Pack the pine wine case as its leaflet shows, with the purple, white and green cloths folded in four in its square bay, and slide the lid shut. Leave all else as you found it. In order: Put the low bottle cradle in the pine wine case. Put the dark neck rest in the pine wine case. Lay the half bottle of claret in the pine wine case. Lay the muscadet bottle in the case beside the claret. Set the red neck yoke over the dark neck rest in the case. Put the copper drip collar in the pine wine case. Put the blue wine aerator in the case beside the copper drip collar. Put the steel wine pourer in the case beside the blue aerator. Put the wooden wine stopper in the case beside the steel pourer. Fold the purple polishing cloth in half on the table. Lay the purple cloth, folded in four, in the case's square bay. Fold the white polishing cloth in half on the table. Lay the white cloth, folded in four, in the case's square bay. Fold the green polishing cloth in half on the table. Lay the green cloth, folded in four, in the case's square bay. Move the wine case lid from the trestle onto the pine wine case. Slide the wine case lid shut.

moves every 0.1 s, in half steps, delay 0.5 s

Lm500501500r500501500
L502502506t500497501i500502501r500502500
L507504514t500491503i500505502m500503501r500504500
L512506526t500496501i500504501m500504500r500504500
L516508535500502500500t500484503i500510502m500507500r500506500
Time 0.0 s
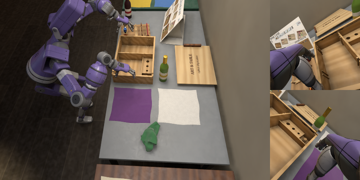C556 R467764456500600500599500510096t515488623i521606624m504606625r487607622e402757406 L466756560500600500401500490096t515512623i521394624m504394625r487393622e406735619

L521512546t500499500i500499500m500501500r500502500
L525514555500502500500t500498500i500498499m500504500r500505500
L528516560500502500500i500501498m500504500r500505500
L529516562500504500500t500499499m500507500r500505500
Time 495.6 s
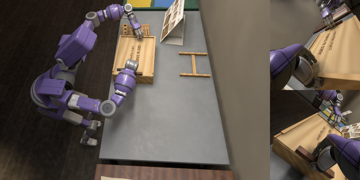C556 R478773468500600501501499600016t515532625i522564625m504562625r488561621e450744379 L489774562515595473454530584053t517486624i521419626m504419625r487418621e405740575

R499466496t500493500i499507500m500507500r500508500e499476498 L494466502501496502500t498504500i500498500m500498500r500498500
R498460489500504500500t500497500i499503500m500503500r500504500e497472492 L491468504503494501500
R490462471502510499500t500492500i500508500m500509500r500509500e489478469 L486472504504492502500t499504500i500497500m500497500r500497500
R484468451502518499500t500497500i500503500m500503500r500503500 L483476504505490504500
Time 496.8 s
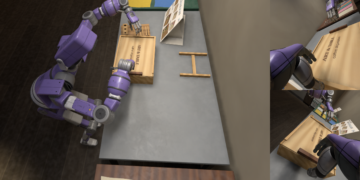C556 R472755451502600504521496598052t515514624i521583625m503580625r487581621e442735362 L483758563514597480443525579069t515495624i521411626m504412625r488411621e398739576

R482484445503520501500t500493500i500506500m500507500r500507500 L485484503502490503500e489502502
R485490455503516501500t500498500i500501500m500502500r500502500 L487488502502494503500r500498500e497508502
R489492466500512500500t500493500i500506500m500506500r500506500 L491490504502496503500t500501500e497506502
R492490477500508500500i500502500 L494490502501496502500e497500502
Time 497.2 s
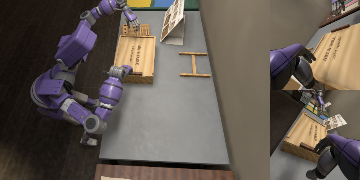C556 R468752439503600506536493593062t515509624i521588625m504585625r487586621e431734349 L480754564513598484438521575074t515498625i521409626m504408625r488408621e394739577

R495496489t500496500 Le500500500
hold
R503500501500500500500
hold
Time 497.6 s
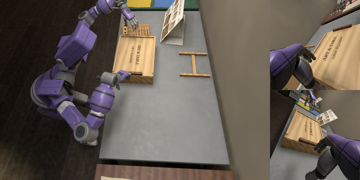C556 R465748428505600508549491587073t515504624i521592625m504591625r487591621e422734341 L476751565512598487433518572079t515500624i521406626m504406625r488406621e392739577

R500500500
hold
hold
hold
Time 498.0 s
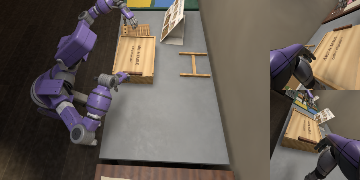C556 R464748426505600508551491586080t515499624i521595625m504594625r487595621e421734340 L476750565512599488432517571080t515501624i521406626m504406625r488405621e392739577

hold
hold
hold
hold
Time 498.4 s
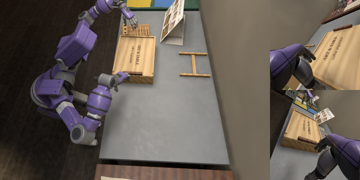C556 R464748426505600508551491586080t515499624i521595625m504594625r487595621e421734340 L476750565512599488432517571080t515501624i521406626m504406625r488405621e392739577

hold
hold
hold
hold
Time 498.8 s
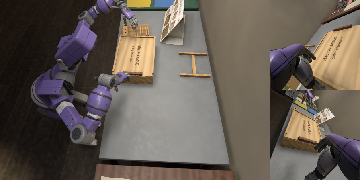C556 R464748426505600508551491586080t515499624i521595625m504594625r487595621e421734340 L476750565512599488432517571080t515501624i521406626m504406625r488405621e392739577

done
